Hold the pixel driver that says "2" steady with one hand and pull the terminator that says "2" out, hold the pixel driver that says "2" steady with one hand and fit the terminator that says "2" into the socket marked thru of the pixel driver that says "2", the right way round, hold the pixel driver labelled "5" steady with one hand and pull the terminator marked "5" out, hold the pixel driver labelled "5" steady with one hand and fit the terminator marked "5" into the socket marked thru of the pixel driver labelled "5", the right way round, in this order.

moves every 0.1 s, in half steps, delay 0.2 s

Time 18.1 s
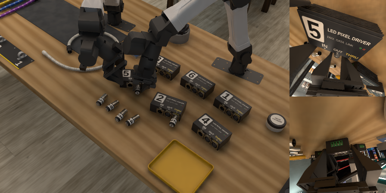C547 R495692453570571496498508600075 L505695439478591465597522495023

R501500499500500500490
R500500500500500500490
R500500500500500500490
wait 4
R490518512507500510500 L498498486496498501500
R479534525514498517500 L497494470489494502500
R472544540521498522500 L494488453481492504500
R469548551526498525500 L492484433473488503500
R470548558530498526500 L491480420469484505500
R470544558530496526500 L491476412464482506500
L490476413
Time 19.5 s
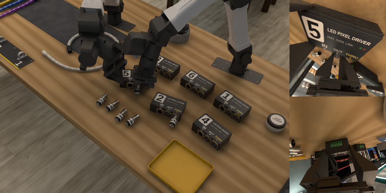C547 R495693454570571498498505600065 L506695437478591464598522496017

R467542556 L492484447480492505500
R467542553527498526500 L496496484496500501500
R467542547525498526500 L500502497501502499500
R467542547
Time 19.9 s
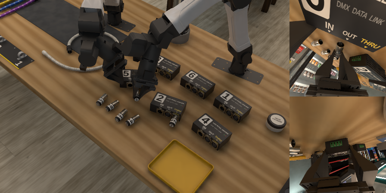C547 R495693454570571499497505600065 L504693427479585451597524500017

hold
hold
R469538534519500526500 L505494509503502500500
R470536520513500523500 L512490516507504499500
R470534512509500522500 L523492525511506498500
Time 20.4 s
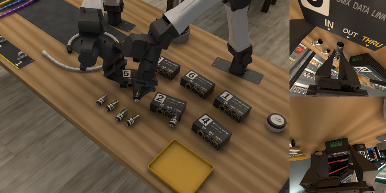C547 R495693454570571498497505600065 L505693427479585452597523499017

R471534508506500521500 L529498531516508496500
R471534508 L527510529516506496500
L519518523511506498500
L511518514507504499500
